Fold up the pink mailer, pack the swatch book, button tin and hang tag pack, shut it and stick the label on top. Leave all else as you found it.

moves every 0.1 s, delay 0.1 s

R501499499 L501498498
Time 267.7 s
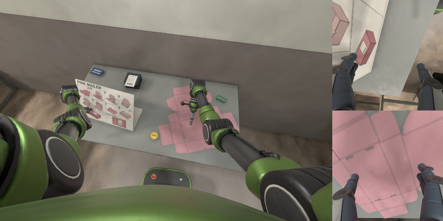C562 R545719361500600500509500600126t500425646i512574647m488574647e553633297 L363719350500600500491500400126t500575645i512426647m488426647e410626303

R492499499 L499497490501501500500
R478499501 L497494476502502501500
R461499502 L496493458503503501500
R447499503 L496493443504504501500
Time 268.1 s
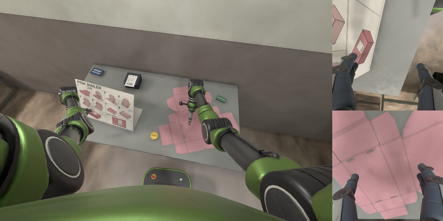C562 R540719361500600500509500600126t500425646i512574647m488574647e552632297 L362718346500600501489501401126t500575645i512426647m488426647e412630299

R444498503 L497497441502502500500
R449498503 L498503447498498500500
R464499502 L500505463496496499500
R481499501 L501504479
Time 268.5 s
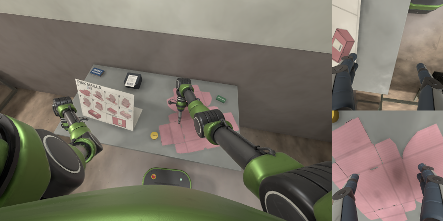C562 R523719363501600500509500600126t500425646i512574647m488574647e544627304 L361718329500600503489503401126t500575645i512426647m488426647e420642283

hold
R499499499
hold
hold
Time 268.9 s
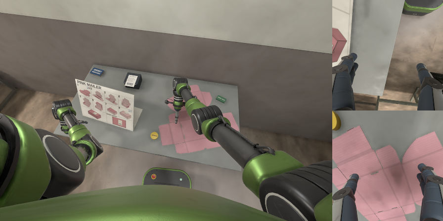C562 R520719363500600500509500600126t500425646i512574647m488574647e541624306 L361719325500600500490500400126t500575645i512426647m488426647e420643280

hold
L500499499
hold
R502498497
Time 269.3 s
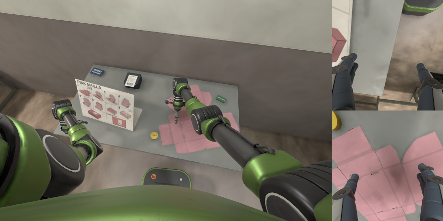C562 R520719363500600500509500600126t500425646i512574647m488574647e541623306 L361719325500600500491500400126t500575645i512426647m488426647e420643281

L501498498
hold
hold
hold
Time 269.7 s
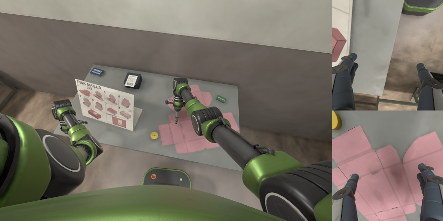C562 R520719363500600500509500600126t500425646i512574647m488574647e541625305 L361719325500600500491500400126t500575645i512426647m488426647e420643280

hold
B500499500
B500494503
B500484508
B500472514
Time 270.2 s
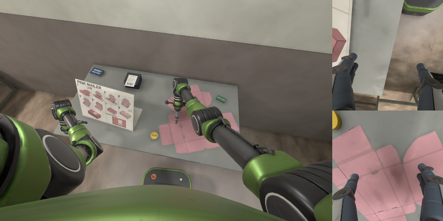C562 R521719363500600500509500600126t500425646i512574647m488574647e543625305 L361719325501600500491500400126t500575645i512426647m488426647e423643280

B501461519
B501453523
B501446526
B501440528
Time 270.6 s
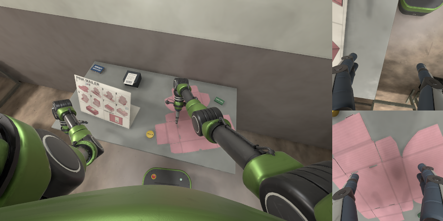C562 R521718363500600500509500600126t500425646i512574647m488574647e543625305 L362719325500600500490500400126t500575645i512426647m488426647e422643280

B502436531
B502435532
B502435532
B502436531
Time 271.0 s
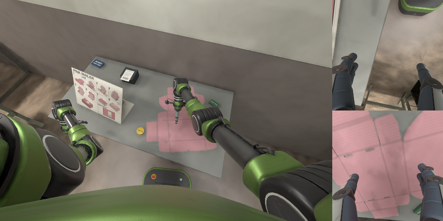C562 R520718363500600500509500600126t500425646i512574647m488574647e541624305 L361719325500600500491500400126t500575645i512426647m488426647e420643281

B502439530
B501445527
B500452523
B500461519
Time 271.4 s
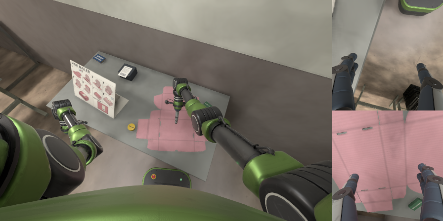C562 R519719363500600500509500600126t500425646i512574647m488574647e540624305 L360718325500600500491500400126t500575645i512426647m488426647e419643281

B501471514
B500482509
B500492504
hold
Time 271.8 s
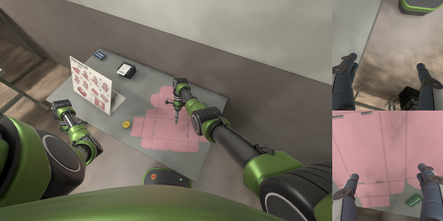C562 R519719363500600500509500600126t500425646i512574647m488574647e539624305 L360718325500600500491500400126t500575645i512426647m488426647e418643281

hold
hold
hold
hold
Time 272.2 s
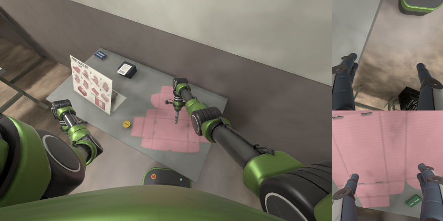C562 R520718363500600500509500600126t500425646i512574647m488574647e542625305 L361719325500600500490500400126t500575645i512426647m488426647e421643280

hold
R501503498e499501503 L501503499e498503502
R500510498e499508503 L500511499e498510502
R499517499e499516503 L499518499e499517502
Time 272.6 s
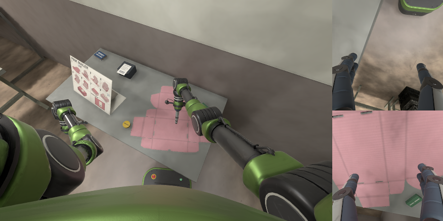C562 R520719363500600500509500600126t500425646i512574647m488574647e541625305 L361718325500600500490500400126t500575645i512426647m488426647e420643280

R500518499e499518502 L500518499e499519501
R501513499e500513502 L501513499e499515501
hold
hold
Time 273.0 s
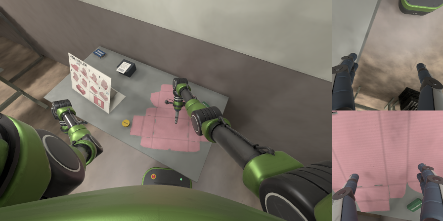C562 R520719363500600500509500600126t500425646i512574647m488574647e541624305 L361719325500600500491500400126t500575645i512426647m488426647e420643280

hold
hold
hold
hold
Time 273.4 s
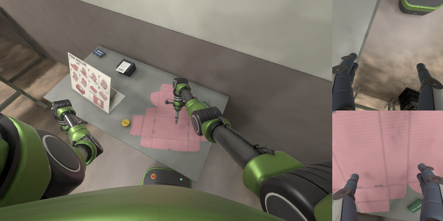C562 R520719363500600500509500600126t500425646i512574647m488574647e541625305 L361719325500600500491500400126t500575645i512426647m488426647e420643281

hold
L501498499
hold
hold
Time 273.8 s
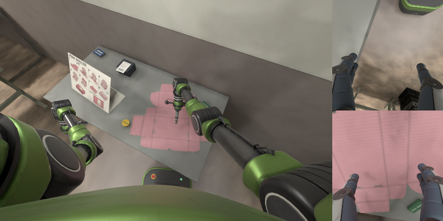C562 R520719363500600500509500600126t500425646i512574647m488574647e541624305 L361718325500600500491500400126t500575645i512426647m488426647e420643280

hold
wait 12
R503498502504495501500t500501500i500499500m500499500 L508488510504506500500t500498500i500502500m500502500
R506498505508489502500t500510500i500490500m500490500 L516476523508512500500t500490500i500510500m500510500
R509498509513482504500t500512500i500488500m500488500 L526463537512520500500t500488500i500512500m500512500
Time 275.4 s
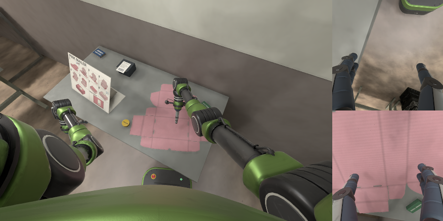C562 R520718364500600502506498600126t500426646i512573647m488573647e541625304 L362717326500600502487502401126t500574646i512428647m488428647e421643280

R512498511517477505500t500511499i500489499m500489499 L535458544514524499500t500489500i500511500m500511500
R513497513519473506500t500510499i500490499m500490499 L547464545515528497500t500489500i500511500m500511500
R514497514521472506500t500511500i500489500m500489500 L559476543514529495500t500489500i500511500m500511500
R513496514521472506500t500512500i500488500m500488500 L568492537512529493500t500489500i500511500m500511500
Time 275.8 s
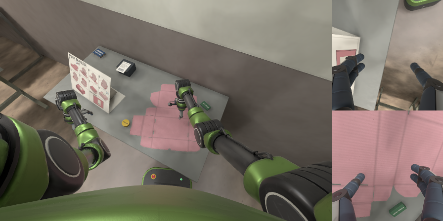C562 R523718368491598519481480596099t500441645i512557646m488557646e544633295 L373705341505598517461517409099t500559646i512443647m488443647e427646278

R513495512521472506500t500512500i500488499m500488499 L574504531510528492500t500489500i500511500m500511500
R514493510521472506500t500512495i500488494m500488494 L576511526509527491500t500489496i500511495m500511495
R515491507520471506500t500512490i500488489m500488489 L577514524508527491500t500489492i500511491m500511491
R522491502517470507500t500513485i500487486m500487486 L578516523508527490500t500487485i500513485m500513485
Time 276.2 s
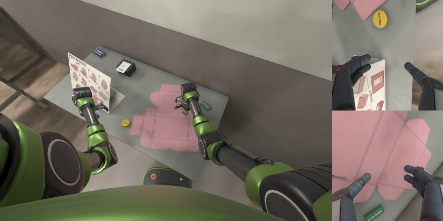C562 R527716373475590536455456578068t500457643i512541643m488541643e549640285 L398706352520595524437531429070t500544644i512457644m488457644e435648274

R530492497514469506500t500505498i500498500m500498500 L578518524508528490500t500492494i500504498m500504498
R542495489508468506500t500509498i500495499m500495499 L577521524507528488500t500492498i500505499m500505499
R551498482503468504500t500502497i500499498m500499498 L576523524506529487500t500497495i500503495m500503495
R557502478499468503500t500506496i500494496m500494496 L575525524505530486500t500495497i500505496m500505496
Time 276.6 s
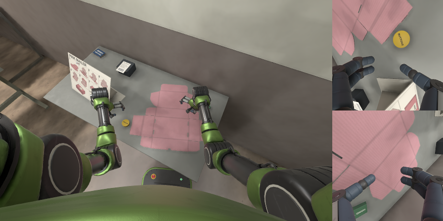C562 R537714373455582536436443551048t500468636i512533637m488533637e554645277 L423712361538590522423544454050t500533635i512466638m488466638e440649274

R557508477497468503500t500511494i500492496m500492496 L574528524505531485500t500490495i500508497m500508497
R549521483500469506500t500499497i500500497m500500497 L573530524504531484500t500502500i500498500m500498500
R539533491503470509500t500501496i500498496m500498496 L570531524504531483500t500495495i500504496m500504496
R527539497505475511500t500493499i500504498m500504498 L562527521503528485500t500505498i500497497m500497497
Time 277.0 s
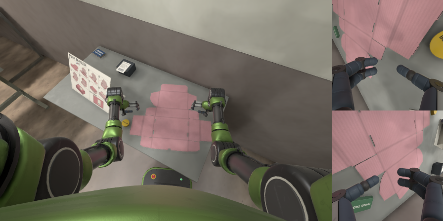C562 R554718366441579516425439526038t500473630i512528632m488528632e561645277 L448722369558581508421559485040t500528631i512471633m488471633e442647282

R518535501506481510500t500496500 L551522517503523488500t500504499
R510523501504488506500 L532514511502514492500
L516506504501507496500
L505501500
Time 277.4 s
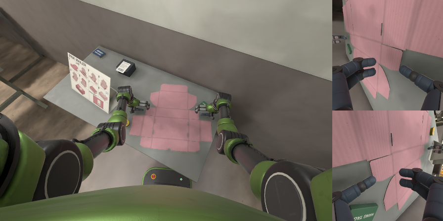C562 R559729365431572506428431507045t500468629i512531630m488531630e567639286 L464729374569572495428569505045t500532629i512469630m488469630e443640296

R499499498501500500500
hold
hold
hold
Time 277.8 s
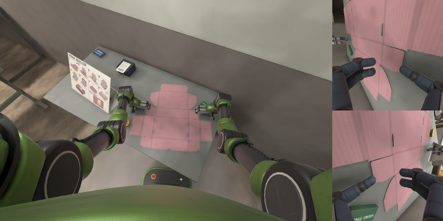C562 R559729366431572506428430506045t500468629i512531630m488531630e568639287 L465729374569572494428570506046t500532629i512469630m488469630e444639298

hold
hold
R499499499
L499499498
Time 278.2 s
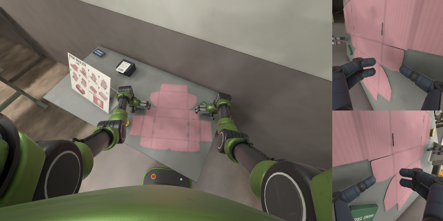C562 R559729366431572506429430506045t500468629i512531630m488531630e568639287 L465729374569572494428569506046t500532629i512469630m488469630e444639298

hold
hold
hold
R500506499 L499506499
R501513498 L499512499
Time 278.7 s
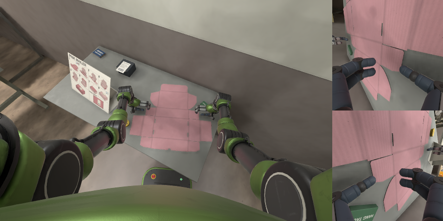C562 R559729366431572506428430506045t500468629i512531630m488531630e568639287 L465729374569572494428569506046t500532629i512469630m488469630e444639298

R500515498 L500514499
R498512498 L502512499
R495506500 L505507498
R492502499 L507502498
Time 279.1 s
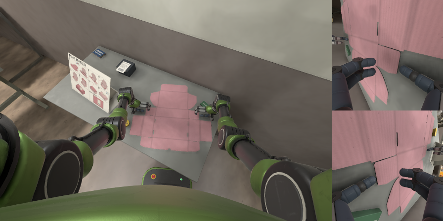C562 R559733366431572506429430506045t500469629i512531630m488531630e568636291 L465733374569572494428570506045t500531629i512469630m488469630e444637302

R491501499t500498501 L509501497
R491500499 L509500497
R492498499t500497502 L507498497t500502501
R494495499 L506495498
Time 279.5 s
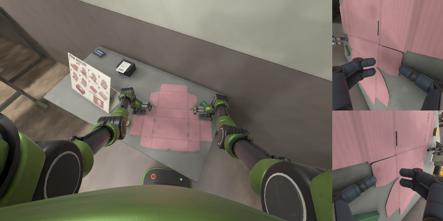C562 R557734367431572506428431506044t500470628i512531630m488531630e568637291 L467734375569572494428569506044t500531629i512469630m488469630e445637302

R494491498 L506491498t500502501
R493487498 L506487497t500500501
R493481498 L507481497t500498501
R491477498t500504500 L508476496
